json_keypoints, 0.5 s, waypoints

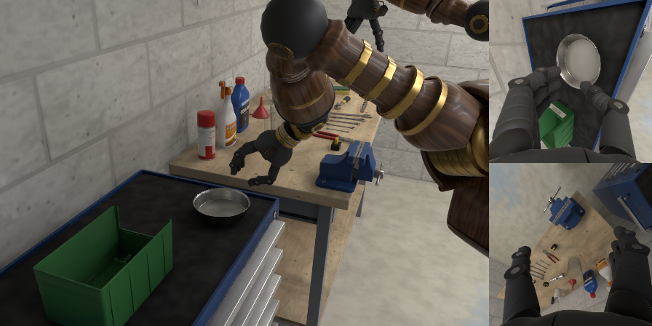R 665 27 389, 0 0 -100, 0 100 0, 126, tips 0 -75 145, 23 74 147, 0 74 147, -23 74 147. L 493 457 139, 47 44 -77, -57 -52 -64, 31, tips 0 25 145, 23 -24 147, 0 -24 147, -23 -23 147. Camera -407 861 639, 83 -36 -43, -39 -92 2
{"right": {"points": [665.2, 27.2, 508.6, 665.2, -45.9, 388.7, 665.0, 100.2, 388.6], "thumb": [0.0, -75.3, 145.1], "index": [23.0, 73.6, 146.7], "middle": [0.0, 73.6, 146.7], "ring": [-23.0, 73.6, 146.7]}, "left": {"points": [436.1, 405.0, 231.1, 478.7, 444.2, 123.0, 507.3, 470.3, 155.6], "thumb": [0.0, 24.8, 145.0], "index": [23.0, -23.5, 146.5], "middle": [0.0, -23.6, 146.7], "ring": [-23.0, -23.3, 146.7]}}

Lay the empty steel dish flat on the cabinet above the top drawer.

{"right": {"points": [665.6, 27.2, 509.0, 665.7, -45.8, 389.0, 665.3, 100.3, 389.0]}, "left": {"points": [435.6, 405.0, 231.4, 478.1, 444.0, 123.1, 507.1, 470.4, 156.1], "thumb": [0.0, 24.9, 144.4], "index": [23.0, -24.0, 146.7], "middle": [0.0, -24.2, 146.9], "ring": [-23.0, -23.9, 146.4]}}
